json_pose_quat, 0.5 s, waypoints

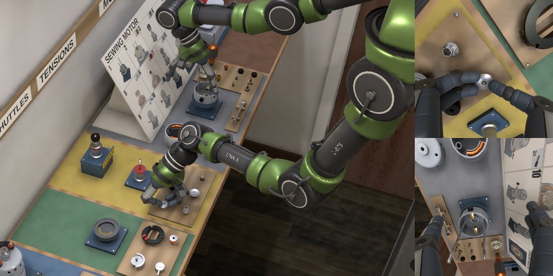R 637 -242 128, 0 0 -100, 100 0 0, 126, tips 0 -75 146, 12 74 147, -12 74 147. L 546 130 15, 3 5 -100, 66 75 6, 12, tips 0 15 129, 12 -14 131, -12 -14 131. Camera 64 1217 1441, 23 -67 -70, -92 -39 7
{"right": {"position": [0.637, -0.242, 0.128], "rotation": [0.001, -0.707, -0.707, 0.001], "gripper": 0.126, "thumb": [0.000, -0.075, 0.146], "index": [0.012, 0.074, 0.147], "middle": [-0.012, 0.074, 0.147]}, "left": {"position": [0.546, 0.130, 0.015], "rotation": [0.008, 0.351, 0.936, 0.027], "gripper": 0.012, "thumb": [0.000, 0.015, 0.129], "index": [0.012, -0.014, 0.131], "middle": [-0.012, -0.014, 0.131]}}

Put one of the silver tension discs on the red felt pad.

{"left": {"position": [0.546, 0.130, 0.025], "gripper": 0.000, "thumb": [0.000, 0.011, 0.127], "index": [0.012, -0.011, 0.129], "middle": [-0.012, -0.012, 0.129]}}
